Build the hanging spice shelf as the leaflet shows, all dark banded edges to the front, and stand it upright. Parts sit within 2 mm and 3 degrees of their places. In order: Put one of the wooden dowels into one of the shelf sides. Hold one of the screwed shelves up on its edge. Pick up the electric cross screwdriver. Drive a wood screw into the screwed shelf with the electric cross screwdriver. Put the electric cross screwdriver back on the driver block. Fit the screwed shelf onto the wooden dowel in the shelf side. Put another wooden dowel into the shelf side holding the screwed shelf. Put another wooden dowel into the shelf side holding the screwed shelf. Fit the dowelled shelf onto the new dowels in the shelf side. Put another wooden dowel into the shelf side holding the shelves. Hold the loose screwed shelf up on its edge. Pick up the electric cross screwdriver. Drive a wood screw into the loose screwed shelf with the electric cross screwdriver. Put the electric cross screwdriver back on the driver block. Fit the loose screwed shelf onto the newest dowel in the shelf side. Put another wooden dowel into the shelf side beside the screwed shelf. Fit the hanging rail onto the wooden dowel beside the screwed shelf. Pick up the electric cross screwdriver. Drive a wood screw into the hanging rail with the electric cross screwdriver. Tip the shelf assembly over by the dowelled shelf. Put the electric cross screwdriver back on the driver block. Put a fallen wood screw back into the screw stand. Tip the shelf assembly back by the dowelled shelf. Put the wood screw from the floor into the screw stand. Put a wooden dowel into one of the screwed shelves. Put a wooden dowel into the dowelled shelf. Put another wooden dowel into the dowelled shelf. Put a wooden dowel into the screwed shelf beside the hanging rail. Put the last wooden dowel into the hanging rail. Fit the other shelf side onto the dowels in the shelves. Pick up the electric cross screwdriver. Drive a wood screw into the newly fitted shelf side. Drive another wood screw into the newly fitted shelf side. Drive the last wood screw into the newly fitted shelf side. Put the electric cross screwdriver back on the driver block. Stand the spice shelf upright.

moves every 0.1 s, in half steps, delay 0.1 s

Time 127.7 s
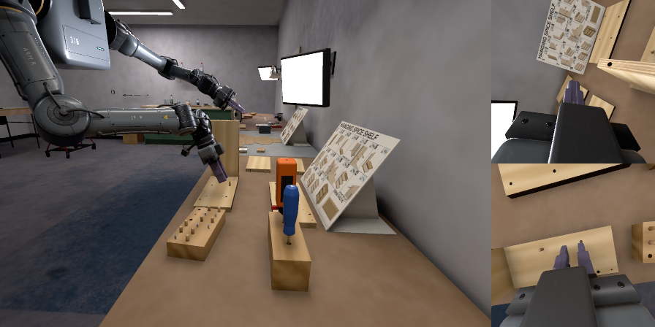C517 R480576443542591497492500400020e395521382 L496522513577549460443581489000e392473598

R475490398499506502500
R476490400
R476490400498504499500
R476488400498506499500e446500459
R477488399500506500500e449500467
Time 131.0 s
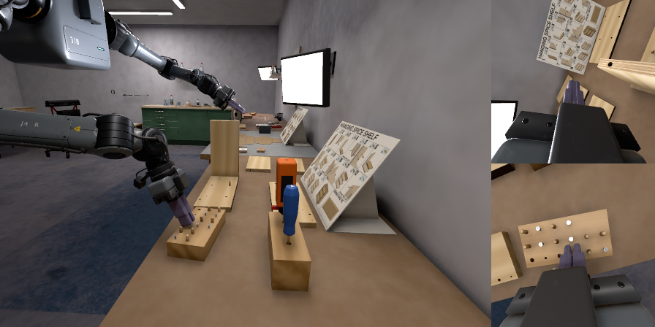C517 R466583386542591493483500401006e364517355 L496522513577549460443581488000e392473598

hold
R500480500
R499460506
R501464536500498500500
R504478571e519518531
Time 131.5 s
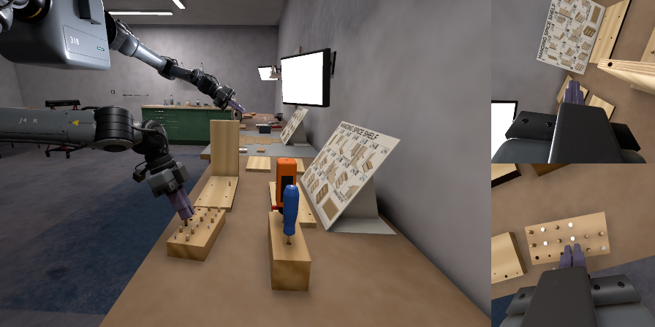C517 R466577389542590493483500401006e364518358 L496522513577549460443581488000e392473598

R505488593500496500500e529518533
R505496602500494500500e533514533
R504498604e538512533
R504498605500496500500e544508534
R504500605502494501500e547508535
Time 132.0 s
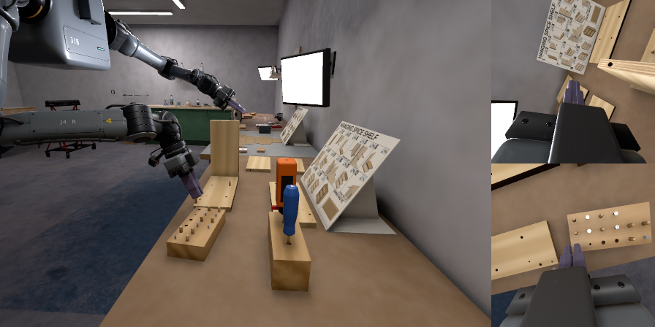C517 R467575416542590494487500401006e374522367 L496522513577549460443581488000e392474598

R505500606502494501500e548506540
R506500605500496500500
R504500605500496500500
R504498605500494500500
R504498605
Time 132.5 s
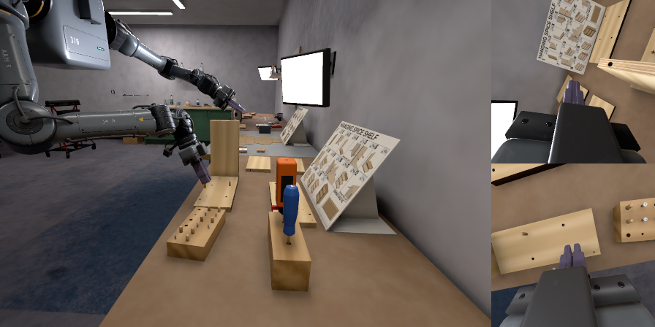C517 R468575446542591497492500400006e388523380 L496522513577549460443581488000e392474598

R504502604502496501500
R505506597503494499500
R504524577
R501538554500498500500
R501528527500498500500
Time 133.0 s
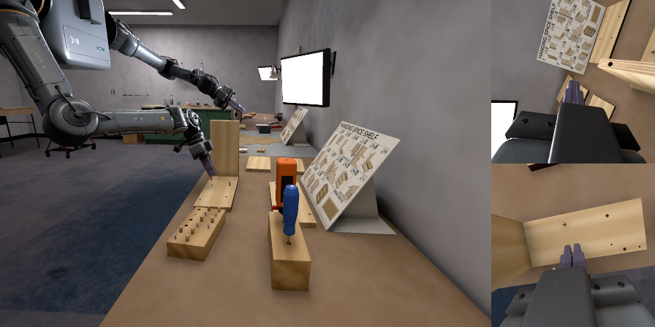C517 R470580469542591498495500400006e399521394 L496522513577549460443581488000e392474598

hold
hold
hold
hold
hold
hold
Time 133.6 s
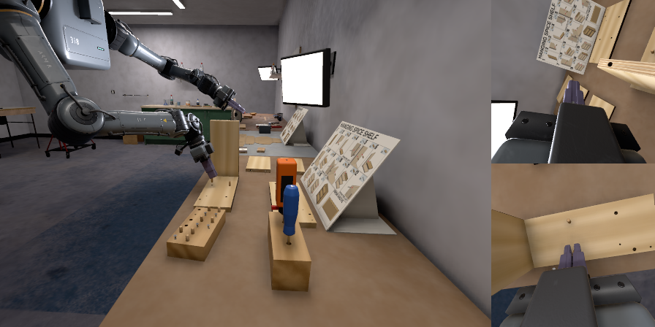C517 R470581470543590499496501400006e399521395 L496522513577549460443581488000e392473598

Re512494499
R499500502e523488498
Re528484498
Re529482500
Re530480501
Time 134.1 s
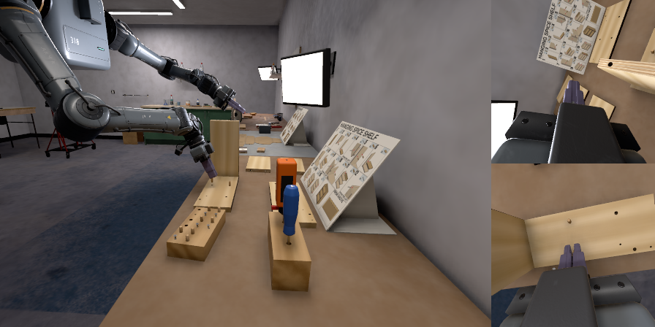C517 R470581470543590499496501400006e405517394 L496521513577549460443581488000e392473598

Re534478503
Re531478504
hold
hold
hold
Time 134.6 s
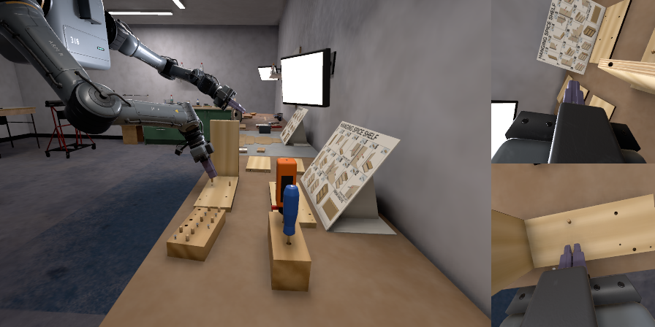C517 R470581470542591499496501400006e411513394 L496522513577549460443581488000e392473598

R500500500
hold
R500502500
R499510502499500502500
R499514502
R499514502
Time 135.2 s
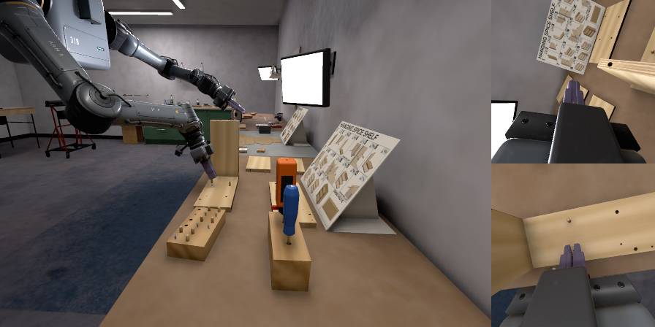C517 R470583470542591498496500400006e411513395 L496522513577549460443581488000e392473598

R500512500
R500512500
R501512498
R500516500
R498520499500500500500
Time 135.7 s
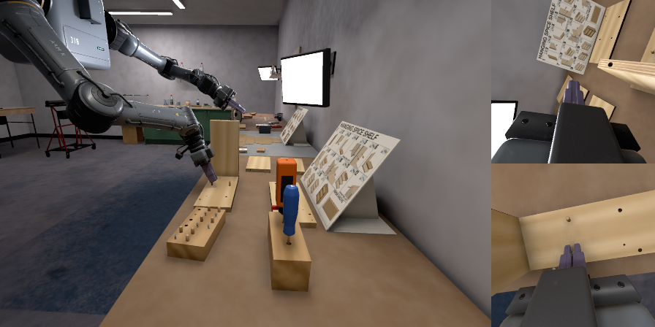C517 R470586470542591498496500400006e412513395 L496522513577549460443581488000e392473598

R498522499
R498522499
R498520499
hold
hold
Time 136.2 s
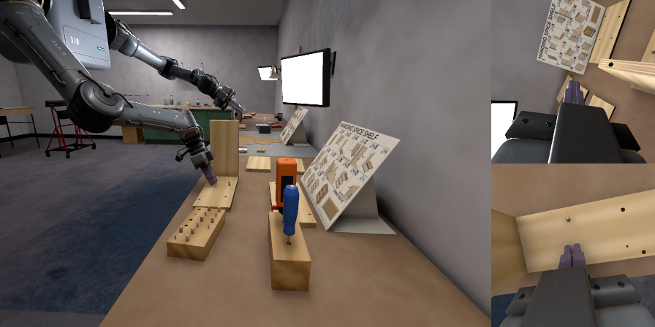C517 R470588470542591498496500400006e412513395 L496522513577549460443581488000e392473598

R498508499 L480492468
R500502500500500500514 L460486435
R500500500 L451484420
L453484421
L453482421
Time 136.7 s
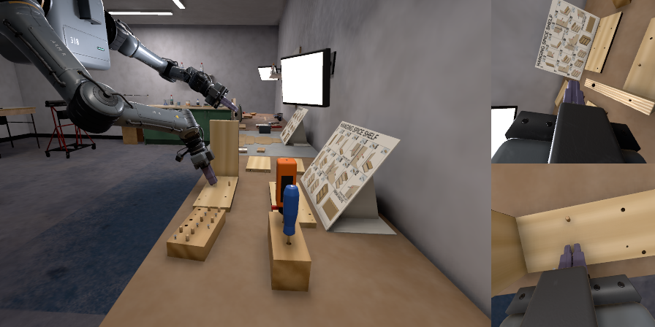C517 R470588470542591498496500400006e412513395 L487518497577549460443581488000e396478594

L453484421
L452484422
L456486429e534522465
Re506496501 L472492456e524510478
R500494500 L493496486500502500500e506504492
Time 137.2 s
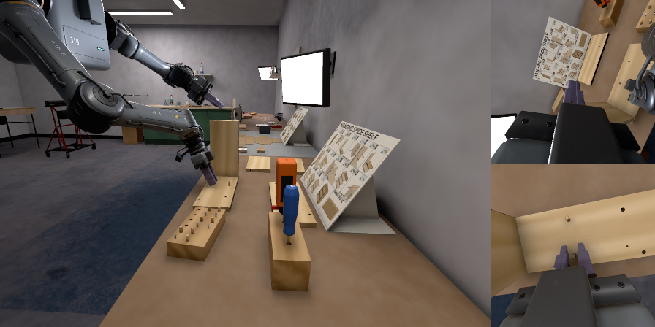C517 R470588470542591498495500400020e412513395 L475514479577549460443581488000e403484586

R501470498
R501448489501500498480
R509444458506500492500
R516452424512498488500 L500500500
R519460403514498484500e494466376
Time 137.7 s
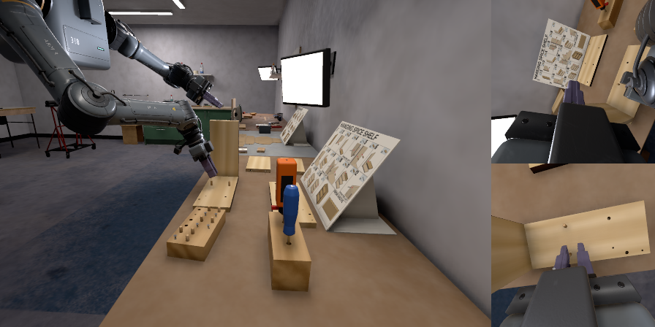C517 R471576461547588503496505400004e410512382 L475514479577549459443581489000e403484586

R519462403515500483500e495450374
R519462407517500483500e486442379
R519462407516498485500
R518462405514498484500
R518462405515498483500
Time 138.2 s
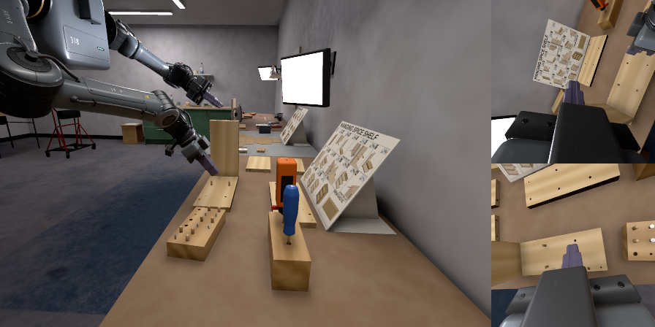C517 R476565435560579515499519402000e404497350 L475514478577549459443581489000e403484586

R518460405517498483500
R517462411514498484500e454442428
R512476446510500489500
R505492485
hold
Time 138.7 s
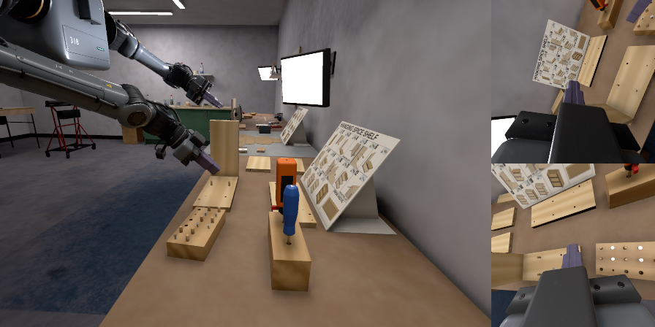C517 R480558417568570523502529404000e395486335 L475514478577549459443581489000e403484586

hold
hold
hold
R500498500 L500498500
R500490500e500488500 L500490500e503488499
R501476498e500474500 L500476500e501474498
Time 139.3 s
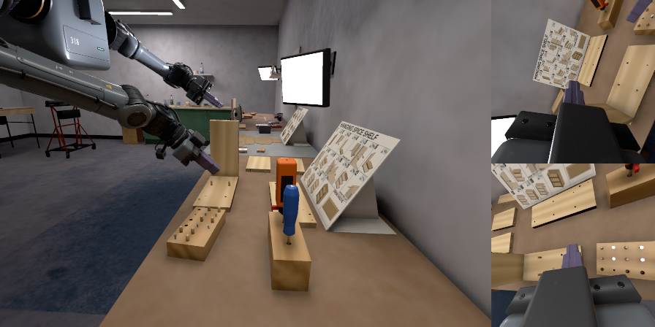C517 R480557417568570523502529404000e395485335 L475514478577549459442581489000e403483586

R500464500e500464500 L500464500e501464498
R500458500e500460500 L500456500e503460499
R500452500e501458498 L500450500e504458500
R500458500e500460500 L500458500e503462499
R500462500e500462500 L500464500e501464498
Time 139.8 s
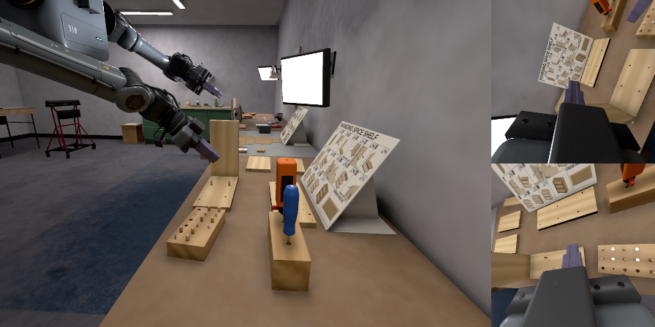C517 R480546417568570523502529404000e395474335 L475502478577549459443581489000e403473586

R500466500e499464502 L500466500e501464498
R502462501e499462502 L500462500e501462498
R500460500e500460500 L500460500e500460500
R500462500e500460500 L500462500e500462500
R500462500e500462500 L500462500e500462500
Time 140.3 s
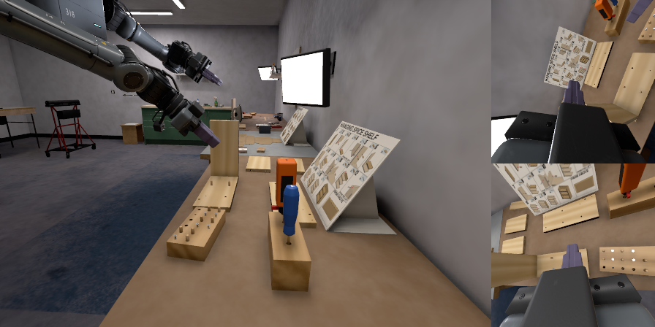C517 R480536417568570523502529404000e395464335 L475492478577549459443581489000e403462586

R500460500e500462500 L500462500e501462498
R500464500e500462500 L500464500e500462500
R500462500e500462500 L500462500e500462500
R500462500e500462500 L499462502e500462500
R500464500e500464500 L500464500e500464500
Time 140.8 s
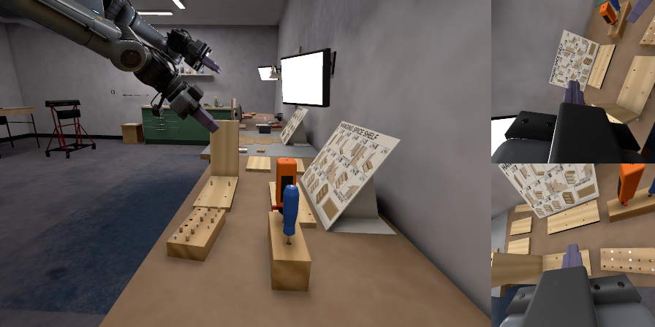C517 R480525417568570523502529404000e395453335 L475481478577549459443581489000e403451586

R500466500e499464502 L500466500e501464498
R500464500e499464502 L500464500e501464498
R500470500e499466502 L500470500e498466499
R500482500e500472504 L500482500e496474498
R500494500
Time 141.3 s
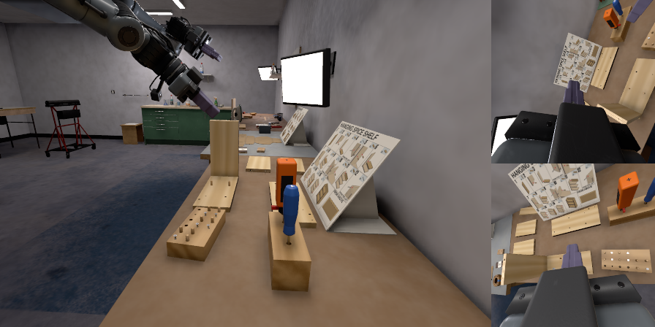C517 R480516417568570523502529404000e395444335 L475473478577549459442581489000e403442586

L500498500
hold
hold
hold
B501501500
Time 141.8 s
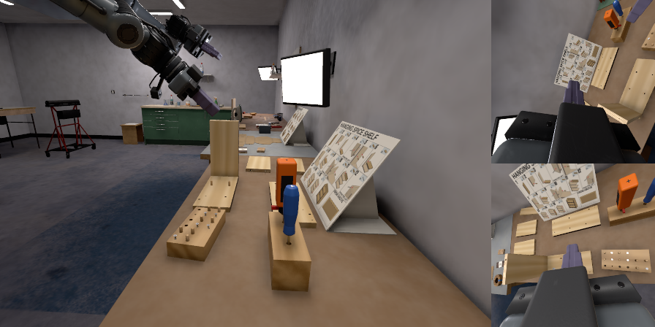C517 R480516417568570523502529404000e395444335 L475472478577549459443581489000e403442586

B503504500
B507509499
B513516498
B518522497
B523528497
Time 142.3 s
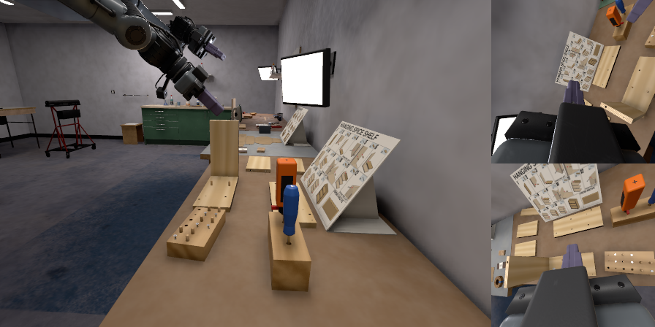C517 R485516423568570523502529404000e399444342 L481472484577549459442581489000e409442592

B527533496
B531538496
B534542495
B537546495
B540549494
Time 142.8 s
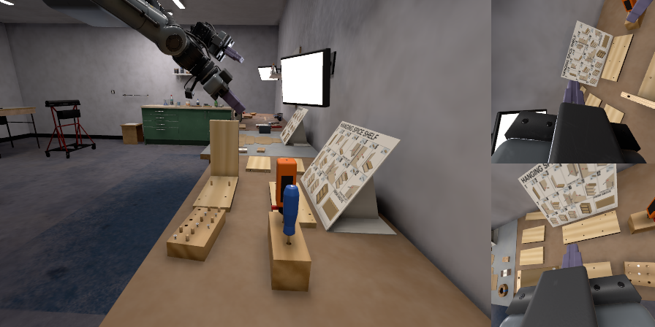C517 R501516442568570521500529404000e415444363 L498472504576549457442581490000e428442613

B542551494
L500500500 B543553494
B544554494
B544554494
B544553494
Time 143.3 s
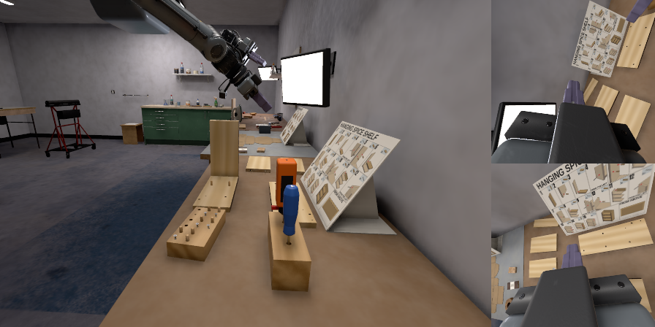C517 R524516469569570520498529404000e436444391 L523472530575549456442581492000e455442641

B543552494
B541550494
B538547495
B536544495
B533540495
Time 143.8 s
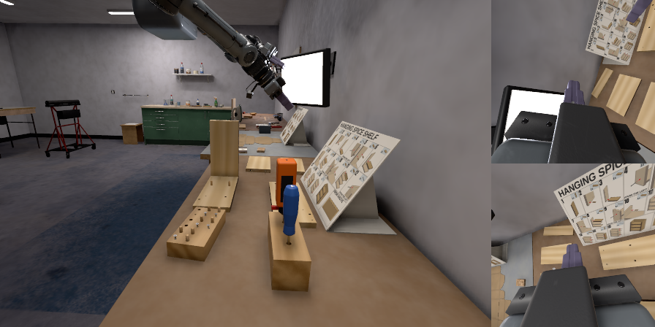C517 R546516492569570518496529404000e456444416 L546472554574549454442581493000e481442666

B529535496
B524530497
B520525497
B516519498
B511513499
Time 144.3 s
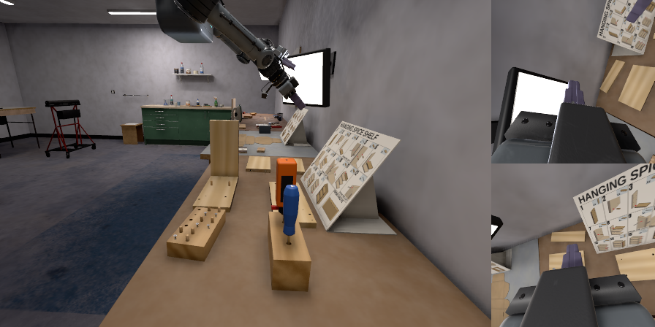C517 R560516506570570517495529405000e468444431 L560472567573549453442581494000e496442680

B505507499
hold
hold
hold
hold
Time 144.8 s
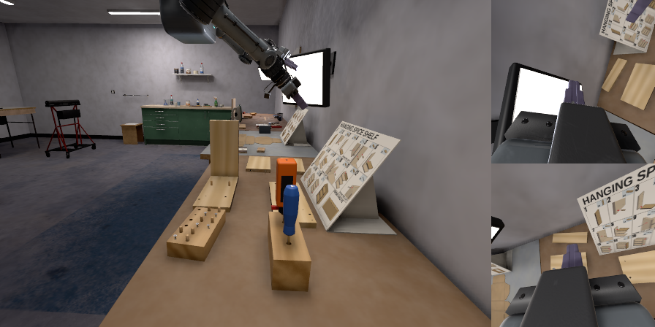C517 R561516507570570517494529405000e469444433 L561472568573549453442581494000e498442682

R481542509499500515500 L489546510503498512500
R460582514500500529500 L477592520506496525500
R451596519500500533500 L473610525509494528500
R452594517499500535500e522530533 L473608525509494528500
R452594517499500535500e525530536 L471608524508496530500
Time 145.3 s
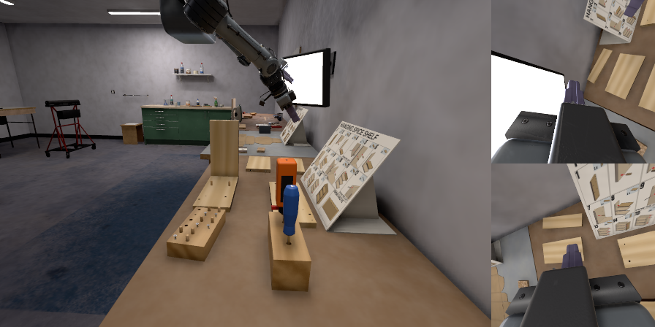C517 R551535511551584517488527404000e473450439 L556494573564565459427568495000e495446681

R451594519499500535500e523534540 L473608525508496530500
R449594518499500535500e523536544 L471608524508494530500
R451590519500500533500e522536548 L471606524508494530500
R452590517500500533500e523536555 L471604524509496528500
R452590517499500535500 L471604524509496528500
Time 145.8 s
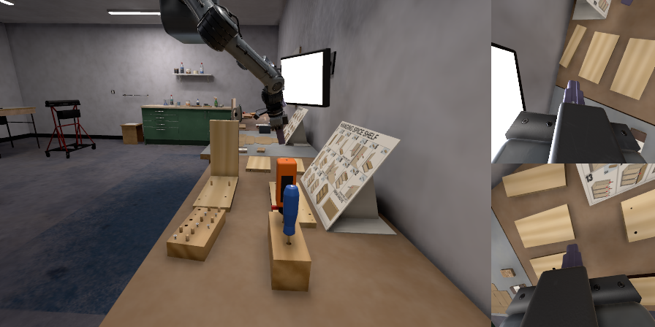C517 R538561516522596517480522404000e479460451 L548524580544583467411546496000e494452677

R459586516499500530500 L471606524508494530500e506522474
R465580513500500524500 L471604524508494530500
R474574508500500518500 L471602524509496528500
R485564504499500511500 L469604523509496528500
R493538501 L469602523508494530500
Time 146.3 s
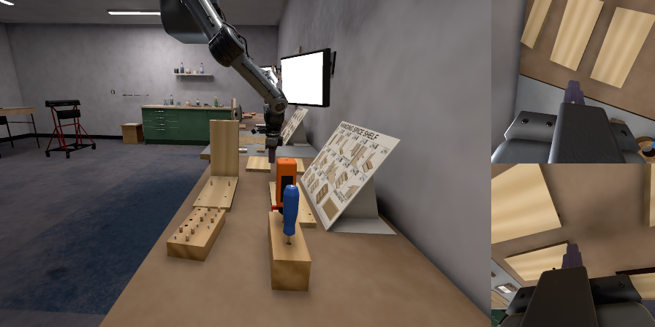C517 R529583519501599517476517404000e483468468 L540553587521595476402520494000e495460668

R500512500500500500500 L471600524508494530500
L475596521508496526500
L479590517506496520500
L483582512505498513500
L490570507503498508500
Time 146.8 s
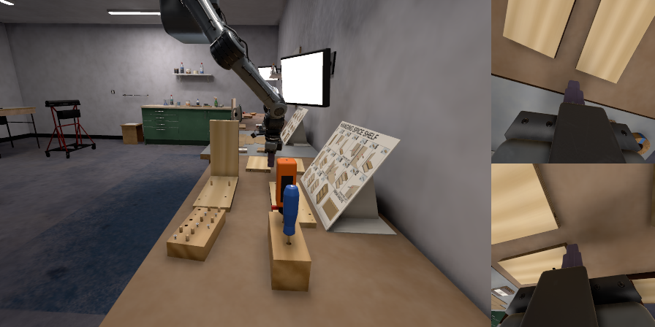C517 R529584519501599517476517404000e483469469 L534579592500598482400499491000e496468654

L496542505
L501512503502500501500
L501500503
R500500500
hold
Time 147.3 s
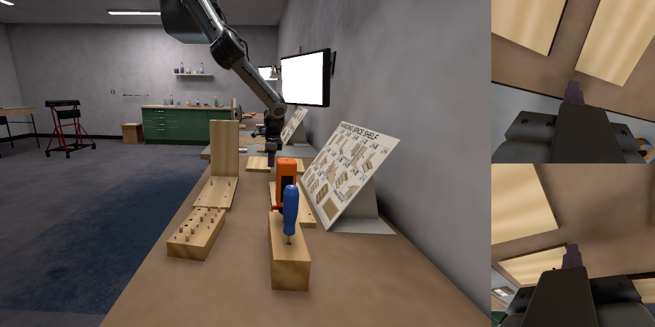C517 R529584519501599517476517404000e483469469 L533584592499599483401497490000e496469649

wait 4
R498500499
hold
hold
hold
R500520504 L501518494
R500538509 L499536488
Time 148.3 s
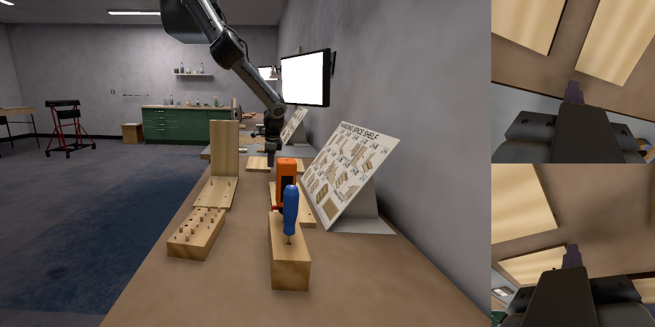C517 R529585519501599517476517404000e483470470 L533585592499599483401497490000e496470648

R499538511 L497538488
R500530509 L500530491
R501520507 L502518492
R499510506 L499510493
R500504504 L498504495
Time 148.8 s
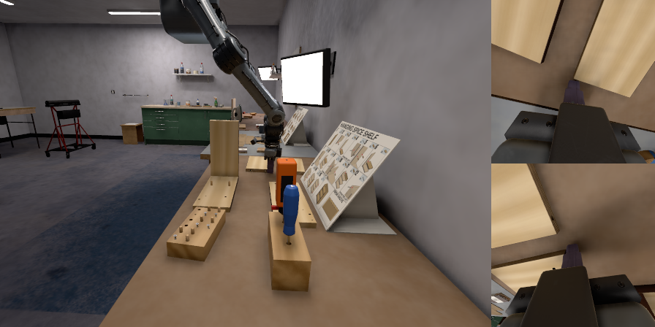C517 R529593521501598517476517404000e484472478 L533593590499599483401497490000e496472640

R501500507 L501500494
L502500496
R500500504 L500500496
R500500504 L500500496
L501498494
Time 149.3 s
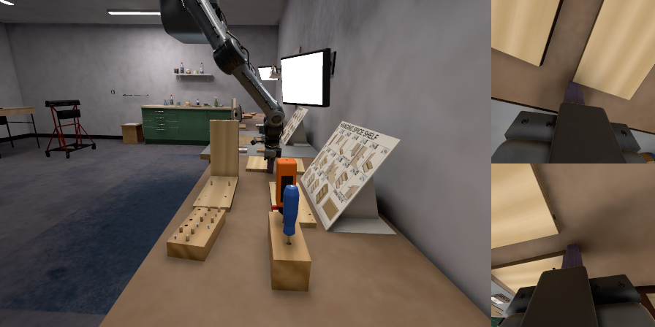C517 R529593523501599517476517404000e484472479 L533593589499599483401497490000e496472639

R500492504 L498492495
R499484506 L497484496
R498476510e503490479 L496476500e504488529
R493468514 L494468504
R490458522 L490458513
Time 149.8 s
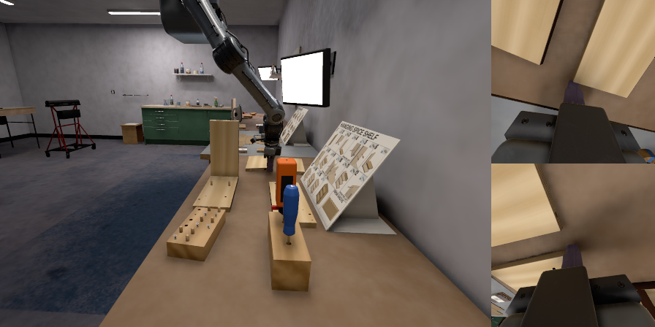C517 R528590523501599516476516404000e484471474 L532589589499599484401497490000e496471645

R485454528 L482454520497500501500
R477452535 L475452526
R470450537 L470452526
R463454531 L464454521
R458458524 L457458515
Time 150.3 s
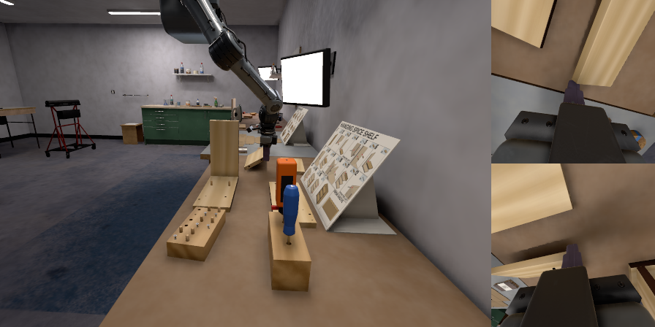C517 R522577530502599516476516404000e481470467 L526577596499599483401497490000e492466662

R452464517 L450466508
R448470511e479494470 L446472501
R443480509e480496473 L443480500
R445490509 L443490500
R450498508 L450496499
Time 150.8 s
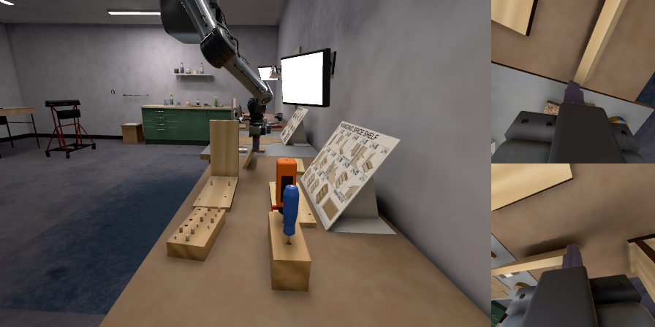C517 R509569533502599516476516404000e475469459 L513569599499599483401497490000e486463672

R457502506 L457500498
R468502507 L469502496
R480502506502500501500 L478502496
R489502504
hold
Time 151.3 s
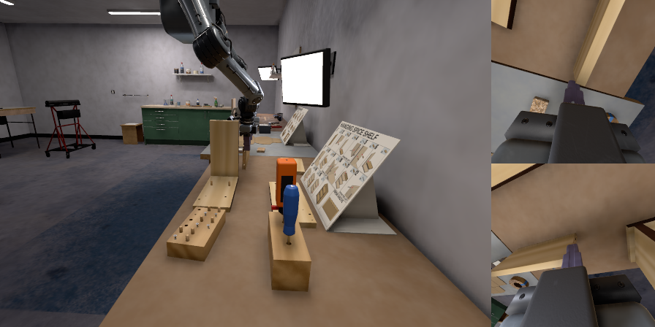C517 R501569534501599517476517404000e471469457 L504569600499599483401497490000e483463674

L498500495
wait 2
R498502499 L498498499
R498500495 L498498504
R500498487 L500494513
R500490480 L501484521
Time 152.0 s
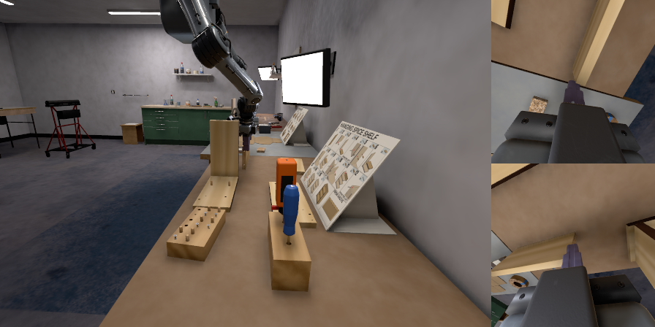C517 R500569533501598517476517405000e471469456 L504569600498598483401497490000e482463676

R499462479 L501458512501502498500
R499432479 L500434496503504499540e514476513
R502416481 L495450458507508499540e530500479
R501414485 L493478426512510499540
R497414483e516470475 L488496408512512499540
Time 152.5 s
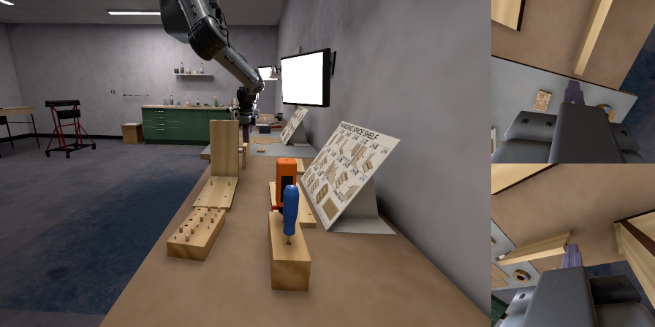C517 R500553528502598518476518405000e470462448 L504557597499599486400498494000e487462672

R500420487e519468478 L491498410512512499540
R501450494 L491500412512512499539
L490502413512512499500
L491512425512510499500
L493518439510508498500
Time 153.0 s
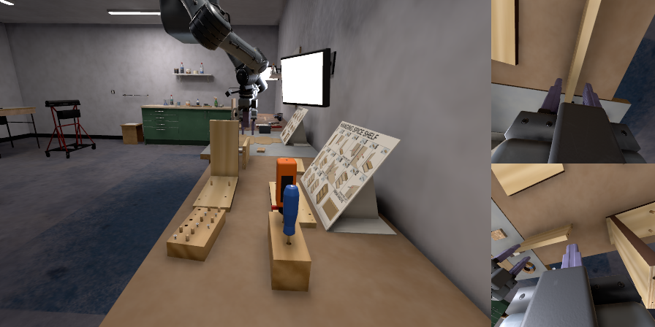C517 R500540525501598517476517405000e473458445 L501558572499600497400500505045e495472645

L496512465
L498504490
hold
hold
hold
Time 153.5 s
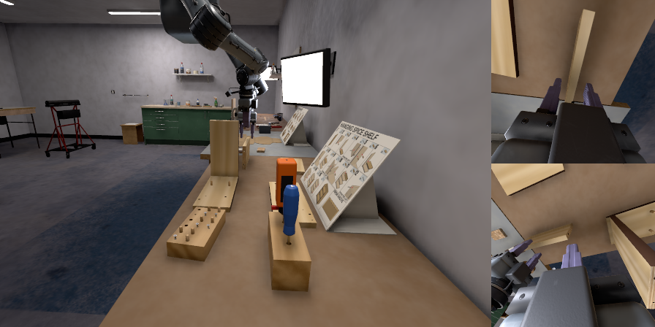C517 R500540525501598517476517405000e473458445 L500560566500600500400500508045e495473639

L500500500
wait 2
L500530500
L498564499500502500500
L496586500
L498592499
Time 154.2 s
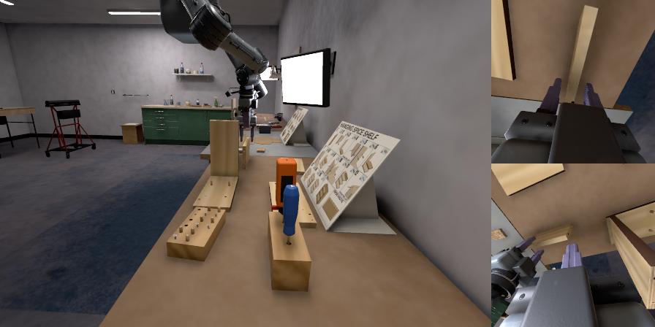C517 R500540525501598517476517405000e473458445 L500569566500600500400500509045e493474637

L500576500
L502552501
L502528501
hold
hold
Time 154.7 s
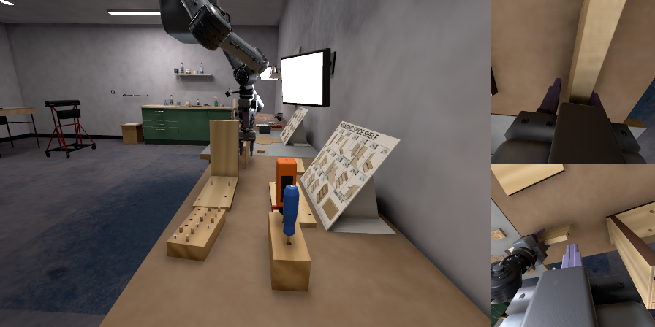C517 R500540525501598517476517405000e473458445 L500584566500600500400500509045e492476633

L500500500500500500460
L500500500500500500460
L501500498500500500460
L500500500
L500500500500500500460
hold
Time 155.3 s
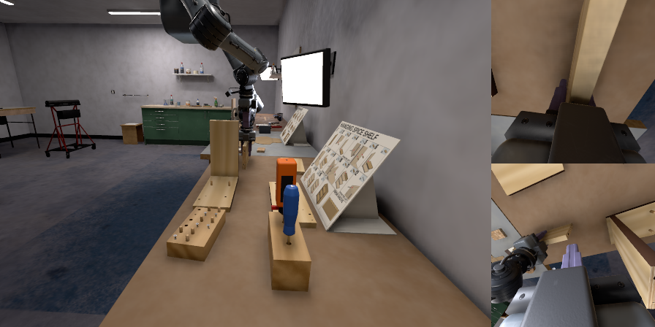C517 R500540525501598517476517405000e473458445 L500584566500600500400500509022e492476633

hold
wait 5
R539486478500500487500 L500470500498500499500e510492516
R579470458500500471500 L503440499496498498500
R595464447501500465500 L517424497492492494500
R590468449500500467500 L525420498485488491500
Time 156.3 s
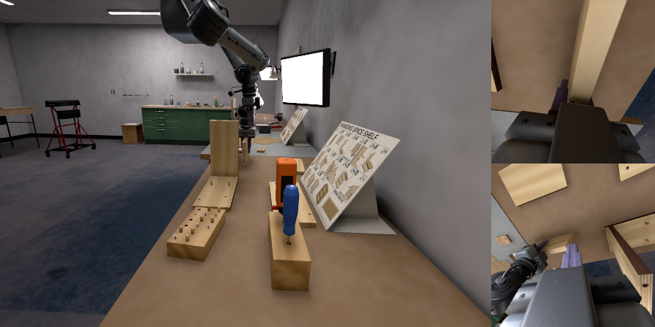C517 R511536519515597517478520405000e470452439 L501576566501600498400502507022e493474639

R589466451500500467500 L528428502478484485500
R591464452501500465500 L533438500475482484500
R590464449501500465500 L534442498473480483500
R591464448501500465500e480466473 L536440499474480481500
R592462450501500465500 L535440501474480481500
